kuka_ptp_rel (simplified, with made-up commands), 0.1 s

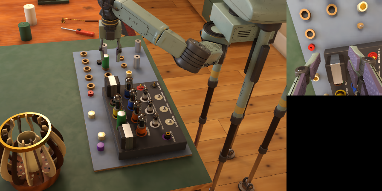R joints -54 113 70 96 64 106 49, 689 5 188, 0 0 -100, -99 16 0, 49. Torso joints 550. Base. Camera 881 1125 952, -22 -73 -65, -97 24 6

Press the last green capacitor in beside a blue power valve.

PTP_REL {A1 2.66, A2 -0.09, A3 0.68, A4 0.30, A5 0.02, A6 -0.74, A7 -0.47}
